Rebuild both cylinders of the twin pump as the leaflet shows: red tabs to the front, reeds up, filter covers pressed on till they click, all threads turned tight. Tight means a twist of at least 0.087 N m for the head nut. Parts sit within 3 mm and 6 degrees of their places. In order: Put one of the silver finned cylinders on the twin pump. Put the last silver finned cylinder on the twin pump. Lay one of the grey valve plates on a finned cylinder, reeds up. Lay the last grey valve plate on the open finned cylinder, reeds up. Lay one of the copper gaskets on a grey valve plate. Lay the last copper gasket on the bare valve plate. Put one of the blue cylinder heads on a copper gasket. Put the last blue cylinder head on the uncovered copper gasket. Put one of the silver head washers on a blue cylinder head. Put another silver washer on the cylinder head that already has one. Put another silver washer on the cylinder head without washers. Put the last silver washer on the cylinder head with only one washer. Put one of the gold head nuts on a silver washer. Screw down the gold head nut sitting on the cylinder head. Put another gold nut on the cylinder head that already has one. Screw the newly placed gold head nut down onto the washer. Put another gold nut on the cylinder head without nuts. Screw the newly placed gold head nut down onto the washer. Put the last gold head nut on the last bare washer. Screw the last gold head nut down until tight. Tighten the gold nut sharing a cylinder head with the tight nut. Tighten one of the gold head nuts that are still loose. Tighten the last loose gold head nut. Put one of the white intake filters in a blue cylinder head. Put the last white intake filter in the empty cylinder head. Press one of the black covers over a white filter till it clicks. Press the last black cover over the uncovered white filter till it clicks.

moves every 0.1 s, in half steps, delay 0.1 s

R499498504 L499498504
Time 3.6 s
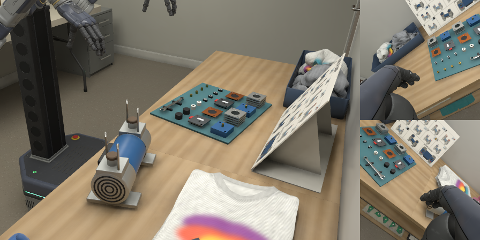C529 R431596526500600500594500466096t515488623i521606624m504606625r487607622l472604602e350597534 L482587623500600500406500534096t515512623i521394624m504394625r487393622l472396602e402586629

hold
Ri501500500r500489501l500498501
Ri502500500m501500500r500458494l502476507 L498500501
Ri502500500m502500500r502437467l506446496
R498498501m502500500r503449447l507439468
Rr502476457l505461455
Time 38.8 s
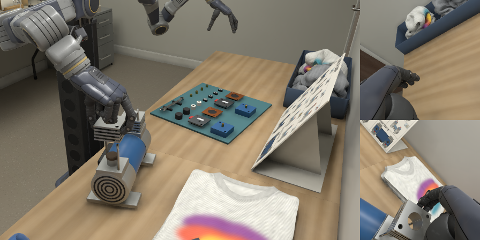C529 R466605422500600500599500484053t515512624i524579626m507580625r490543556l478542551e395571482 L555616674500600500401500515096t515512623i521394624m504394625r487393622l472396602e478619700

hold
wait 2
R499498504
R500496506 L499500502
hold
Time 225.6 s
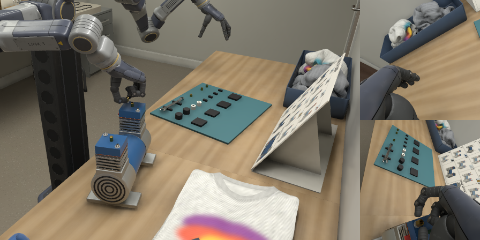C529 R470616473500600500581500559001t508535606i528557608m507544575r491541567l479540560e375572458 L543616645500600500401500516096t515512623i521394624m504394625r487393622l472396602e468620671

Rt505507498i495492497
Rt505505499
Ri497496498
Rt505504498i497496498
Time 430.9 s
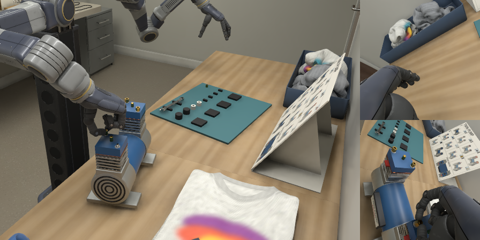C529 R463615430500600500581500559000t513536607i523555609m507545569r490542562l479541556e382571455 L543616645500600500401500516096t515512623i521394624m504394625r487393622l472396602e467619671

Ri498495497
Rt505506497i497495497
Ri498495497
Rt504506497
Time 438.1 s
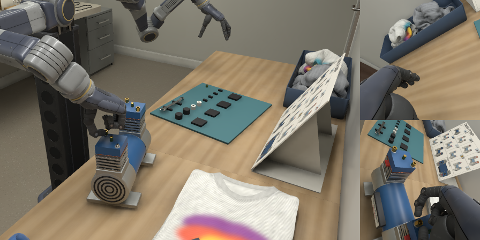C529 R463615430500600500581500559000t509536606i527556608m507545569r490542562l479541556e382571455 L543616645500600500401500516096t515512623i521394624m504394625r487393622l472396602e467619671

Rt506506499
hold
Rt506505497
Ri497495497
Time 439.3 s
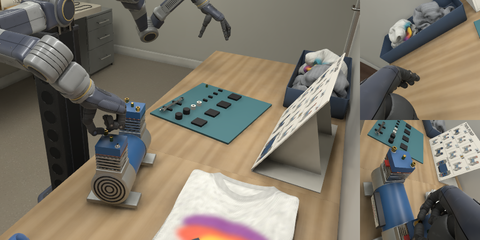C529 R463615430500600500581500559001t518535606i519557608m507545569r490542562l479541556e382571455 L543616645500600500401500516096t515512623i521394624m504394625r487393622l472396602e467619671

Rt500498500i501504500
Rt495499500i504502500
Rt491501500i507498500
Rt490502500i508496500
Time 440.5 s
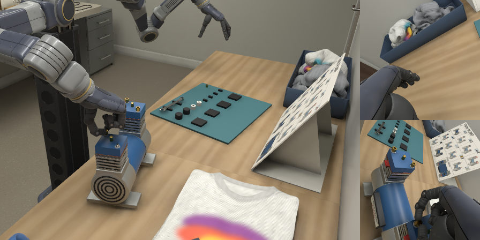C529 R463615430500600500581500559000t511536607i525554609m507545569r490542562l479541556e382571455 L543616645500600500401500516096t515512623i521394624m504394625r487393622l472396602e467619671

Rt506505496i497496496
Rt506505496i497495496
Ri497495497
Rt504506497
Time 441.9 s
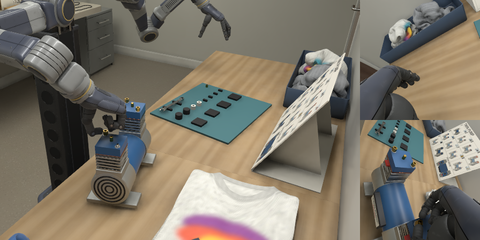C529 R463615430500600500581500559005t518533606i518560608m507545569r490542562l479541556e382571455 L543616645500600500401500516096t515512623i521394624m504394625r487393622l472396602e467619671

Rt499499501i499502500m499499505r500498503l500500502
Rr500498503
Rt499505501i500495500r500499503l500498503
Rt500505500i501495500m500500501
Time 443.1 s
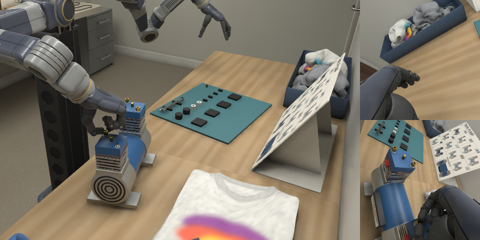C529 R463615430500600500581500559000t518535606i519556607m506544570r491540563l479539557e382571455 L543616645500600500401500516096t515512623i521394624m504394625r487393622l472396602e467619671

Rt500505498m500500497
Ri500494498m500500497r500500497l500500498
Rm500500497r500500497l500500498
hold
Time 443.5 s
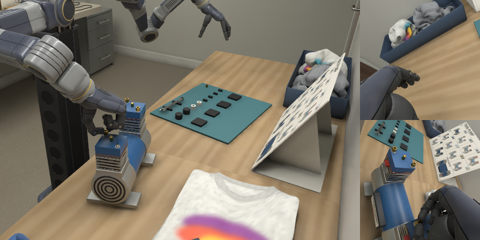C529 R463615430500600500581500559000t517535606i519556608m506544567r491540559l479540553e382571455 L543616645500600500401500516096t515512623i521394624m504394625r487393622l472396602e467619671

Rm500500497r499501497l500501498
hold
hold
Ri501495497m500501498r500501499l500501499
hold
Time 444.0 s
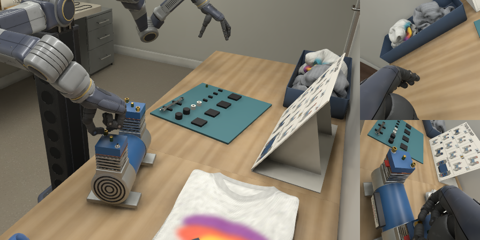C529 R463615430500600500581500559000t517535606i519556608m506545563r490542556l478541551e382571455 L543616645500600500401500516096t515512623i521394624m504394625r487393622l472396602e467619671

hold
Rt501505498r500502499
R498500501
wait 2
Rt501504498i501497498m500500501r500500501l500500501
Rt500499500i500503500m500500502r500499502
Rt500498500i501505500m500500503r500499502l500499502
Rt497498500i503504500r500499502l501499502
Rt493499500i506500500m500500502r500500502l501499502
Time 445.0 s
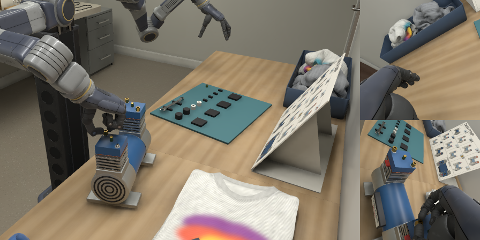C529 R463615430500600500581500559004t517533606i520560608m506545565r490542558l478541553e382571455 L543616645500600500401500516096t515512623i521394624m504394625r487393622l472396602e467619671

Rt491501500i508497500m500500502r500500502
Rt493502500i505496500l500500501
Rt498504500i501495500m500500502r500500501l500500501
Rt503506499i497493498r500500501l500500501
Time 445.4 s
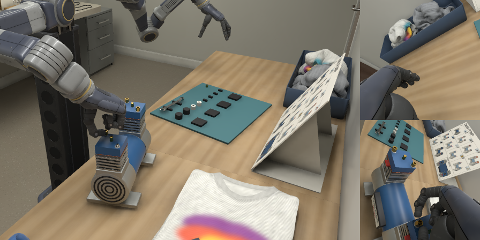C529 R463615430500600500581500559000t508535606i527556608m506545567r490542560l479540555e382572455 L543616645500600500401500516096t515512623i521394624m504394625r487393622l472396602e467619671

Rt506508498i495492497
Rt506505499r500500501
Rt506505498l501500501
Rt506505497i497495497m500500501
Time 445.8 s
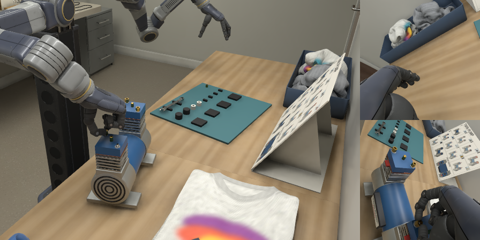C529 R463615430500600500581500559000t511537607i524554608m506545568r490542561l479540555e382571455 L543616645500600500401500516096t515512623i521394624m504394625r487393622l472396602e467619671

Rt506505497
Ri497495496
Rt506506496
Ri498495496
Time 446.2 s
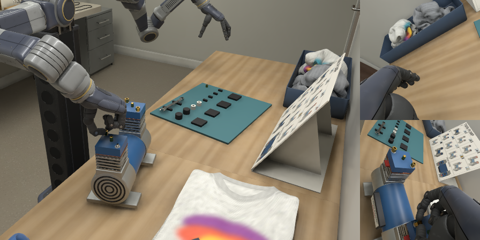C529 R463615430500600500581500559000t514536607i521555609m506545569r490542562l479540556e382571455 L543616645500600500401500516096t515512623i521394624m504394625r487393622l472396602e467619671

Rt505506496
hold
Rt502499500i498500499
Rt502498500i498503500r500500501
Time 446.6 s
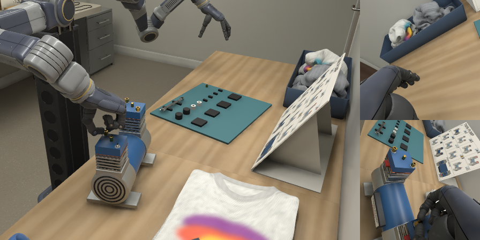C529 R463615430500600500581500559000t517535606i519556608m506545569r490542562l479540556e382571455 L543616645500600500401500516096t515512623i521394624m504394625r487393622l472396602e467619671

Rt502497500i499505500
Rt499498500i501504500
Rt494499500i505501500
Rt491501500i508498500
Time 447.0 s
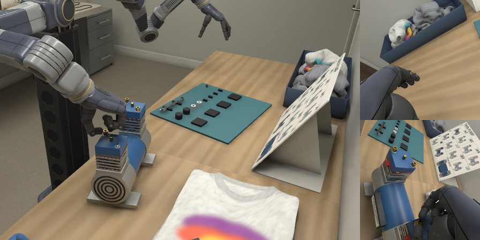C529 R463615430500600500581500559005t516533606i520560608m506545569r490542562l479540556e382572455 L543616645500600500401500516096t515512623i521394624m504394625r487393622l472396602e467619671

Rt491502500i508496500
Rt495503500i504495499
Rt501506499i499494498
Rt505508498i495492497
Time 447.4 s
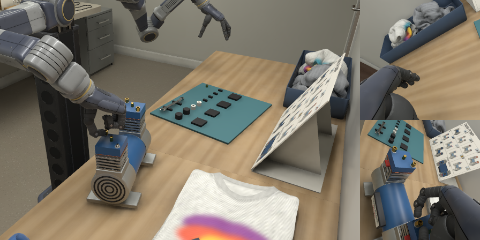C529 R463615430500600500581500559000t508536606i527555607m506545569r490542562l479540556e382572455 L543616645500600500401500516096t515512623i521394624m504394625r487393622l472396602e467619671

Rt506508498i495492497
Rt506505499i497495498
Rt506505498i497495497
Rt507505497
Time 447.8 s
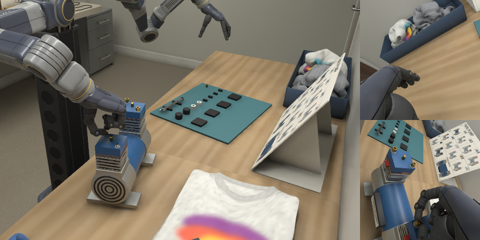C529 R463615430500600500581500559000t511536607i525554608m506545569r490542562l479540556e382571455 L543616645500600500401500516096t515512623i521394624m504394625r487393622l472396602e467619671

Ri496495497
Rt506506496
Rt506506496i497495496
Rt505507496
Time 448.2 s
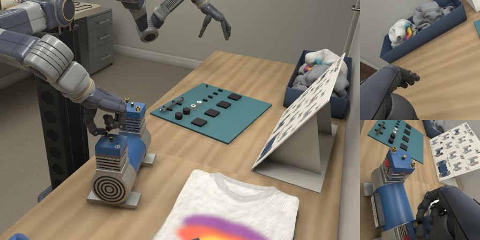C529 R463615430500600500581500559000t515535606i521555609m506545569r490542562l479540556e382571455 L543616645500600500401500516096t515512623i521394624m504394625r487393622l472396602e467619671

Rt505507497i499494496
hold
Rt502499500i499502500
Rt502498500i499505500
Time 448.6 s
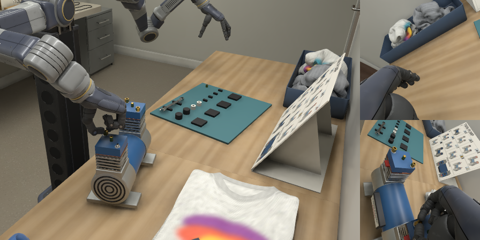C529 R463615430500600500581500559001t518535606i519556608m506545569r490542562l479540556e382571455 L543616645500600500401500516096t515512623i521394624m504394625r487393622l472396602e467619671

Rt500497500i500505500
Rt496498500i503503500
Rt492500500i507499500
Rt490502500i508496500
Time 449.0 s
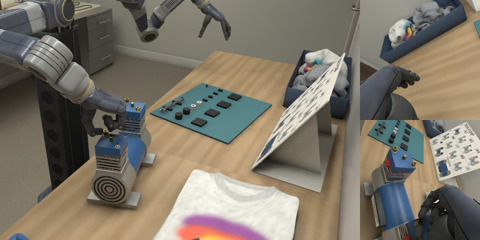C529 R463615430500600500581500559004t513533606i524560608m506545569r490542562l479540556e382572455 L543616645500600500401500516096t515512623i521394624m504394625r487393622l472396602e467619671

Ri505495499
Rt499504500i501494499
Rt504507499i497493498
Rt506509498i495492497
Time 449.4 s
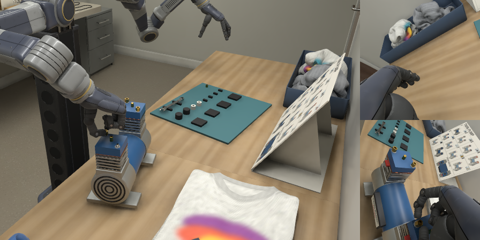C529 R463615430500600500581500559000t509537606i526553607m506545569r490542562l479540556e382572455 L543616645500600500401500516096t515512623i521394624m504394625r487393622l472396602e467619671

Rt506506498
Ri497495497
Rt506505497
Rt506505496i497495496
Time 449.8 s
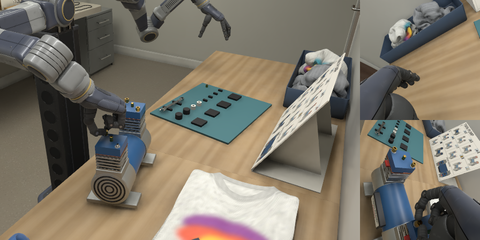C529 R463615430500600500581500559000t511536607i525553608m506545569r490542562l479540556e382571455 L543616645500600500401500516096t515512623i521394624m504394625r487393622l472396602e467619671

Rt506506496i496495496
Rt506506496
Rt506507496i497495496
Ri499494497
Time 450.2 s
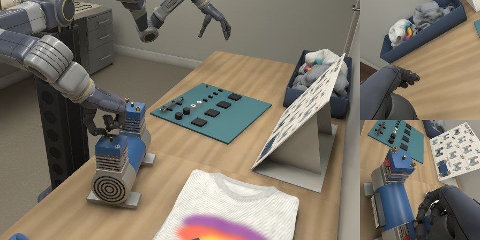C529 R463615430500600500581500559000t516535606i519556609m506545569r490542562l479540556e382571455 L543616645500600500401500516096t515512623i521394624m504394625r487393622l472396602e467619671

Rt505507497
Rt502499500i500501500
Rt502498499i499504499
Rt501497499i499505499
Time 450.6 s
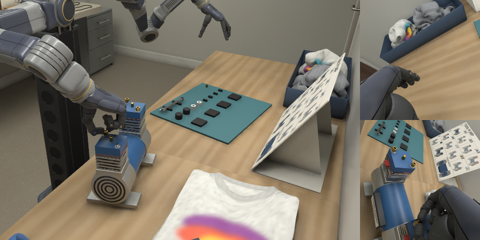C529 R463615430500600500581500559001t518535606i519557608m506545569r490542562l479540556e382571455 L543616645500600500401500516096t515512623i521394624m504394625r487393622l472396602e467619671

Rt498498500i502503500
Rt494499500i506500500
Rt490501501i508497500
Rt491502501i507496500
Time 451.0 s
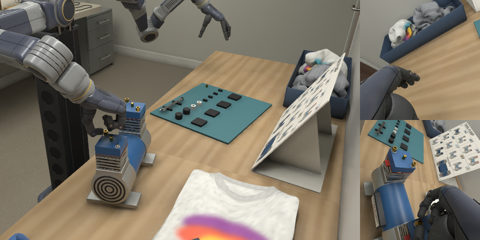C529 R463615430500600500581500559004t513533606i524559608m506545569r490542562l479540556e382572455 L543616645500600500401500516096t515512623i521394624m504394625r487393622l472396602e467619671

Rt496503500i503495499
Rt502506499i498494499
Rt506508498i495492497
Rt506506499
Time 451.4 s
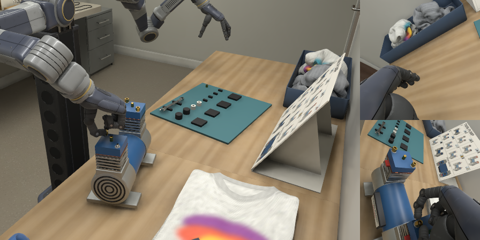C529 R463615430500600500581500559000t509537606i525553608m506545569r490542562l479540556e382571455 L543616645500600500401500516096t515512623i521394624m504394625r487393622l472396602e467619671

Rt506505498
Ri497495497
Rt506505497i496495497
Rt507505497
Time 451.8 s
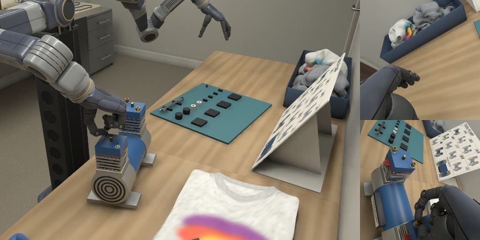C529 R463615430500600500581500559000t511536607i524554608m506545569r490542562l479540556e382571455 L543616645500600500401500516096t515512623i521394624m504394625r487393622l472396602e467619671

hold
Rt507506496i498495496
Rt506507496
hold
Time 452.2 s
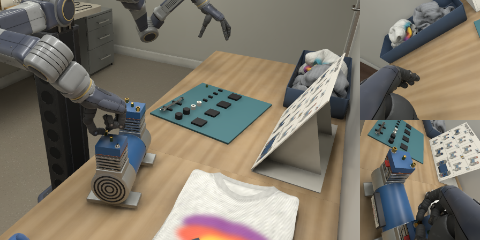C529 R463615430500600500581500559000t516535606i520555609m506545569r490542562l479540556e382571455 L543616645500600500401500516096t515512623i521394624m504394625r487393622l472396602e467619671

Rt502499500i498500499
Rt502498500i498503499
Rt502497500i498505499
Rt500498500i501504500
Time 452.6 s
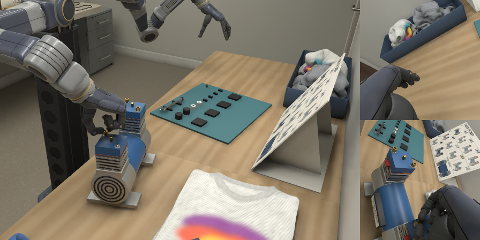C529 R463615430500600500581500559003t518534606i518558608m506545569r490542562l479540556e382571455 L543616645500600500401500516096t515512623i521394624m504394625r487393622l472396602e467619671

Rt495499500i504501500
Rt492501500i508498500
Rt490502500i508496500
Rt494503500i505496500
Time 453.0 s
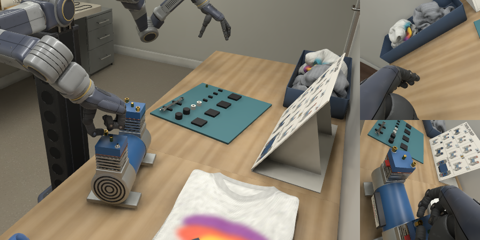C529 R463615430500600500581500559003t510534606i526558608m506545569r490542562l479540556e382572455 L543616645500600500401500516096t515512623i521394624m504394625r487393622l472396602e467619671

Rt500505500i500494499
Rt505507499i496492498
Rt506508498i495492497
Rt506505498
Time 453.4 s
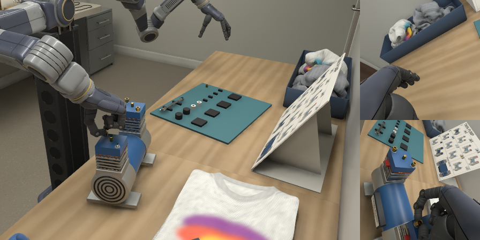C529 R463615430500600500581500559000t510537607i525553608m506545569r490542562l479540556e382571455 L543616645500600500401500516096t515512623i521394624m504394625r487393622l472396602e467619671

hold
Rt506505497i496495496
Rt506505497
Rt506505497i496495496
Ri497495496
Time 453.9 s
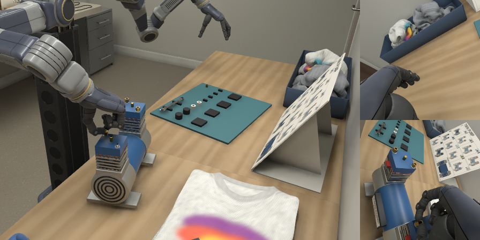C529 R462615430500600500581500559000t514537606i522555609m506545569r490542562l479540556e381571455 L543616645500600500401500516096t515512623i521394624m504394625r487393622l472396602e467619671

Rt506505498
hold
Rt504506497
Rt501499500i499502500
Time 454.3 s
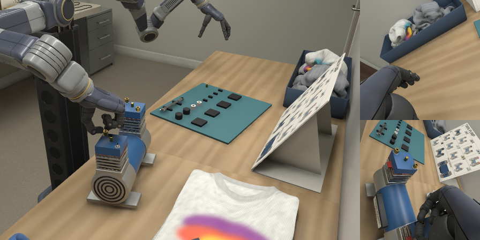C529 R462615431500600500581500559000t517535606i519554608m506545569r490542562l479540556e381572455 L543616645500600500401500516096t515512623i521394624m504394625r487393622l472396602e467619671

Rt501498499i498506499
Rt500497500i499506500
Rt496498500i502504500
Rt493500500i507500500
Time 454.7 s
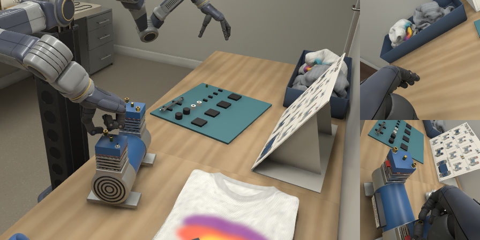C529 R463615430500600500581500559004t518533606i518560608m506545569r490542562l479540556e382572455 L543616645500600500401500516096t515512623i521394624m504394625r487393622l472396602e467619671

Rt491501500i509497500
Rt492502500i506496500
Rt497503500i502495500
Rt502506499i497493498
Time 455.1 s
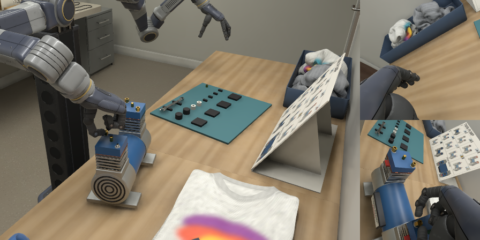C529 R463615430500600500581500559000t508535606i527556608m506545569r490542562l479540556e382571455 L543616645500600500401500516096t515512623i521394624m504394625r487393622l472396602e467619671

Rt506508498i495491497
Rt506506498
hold
Rt506505498i497495497
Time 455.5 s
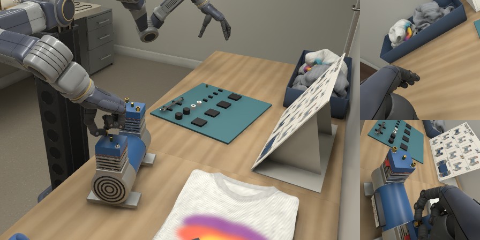C529 R463615430500600500581500559000t511537607i525553608m506545569r490542562l479540556e382571455 L543616645500600500401500516096t515512623i521394624m504394625r487393622l472396602e467619671

Rt506505497i496495496
hold
Rt505505498i496495496
Rt505505498
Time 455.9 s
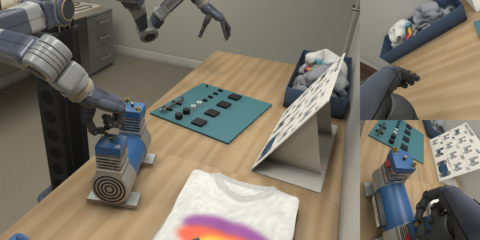C529 R462615430500600500581500559000t514537606i522554609m506545569r490542562l479540556e381571455 L543616645500600500401500516096t515512623i521394624m504394625r487393622l472396602e467619671

Rt505506497i498495496
Rt505506497
Rt502499500i499501499
Rt502498499i499504499
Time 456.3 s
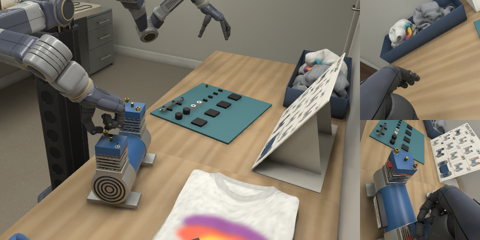C529 R462615431500600500581500559000t517535607i519554608m506545569r490542562l479540556e381572455 L543616645500600500401500516096t515512623i521394624m504394625r487393622l472396602e467619671

Rt500496500i499506500
Rt497497500i501505500
Rt494499500i505502500
Rt491501500i508498500
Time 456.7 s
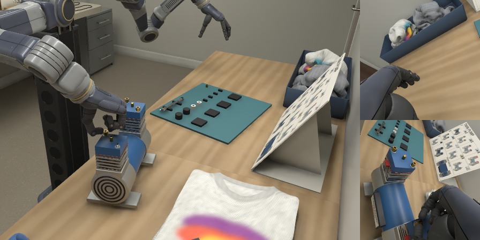C529 R463616430500600500581500559005t517533606i519560608m506545569r490542562l479540556e382572455 L543616644500600500401500516096t515512623i521394624m504394625r487393622l472396602e467619671

Rt491502500i508496500
Rt495503500i504495500
Rt501505500i499494499
Rt505508498i495492497
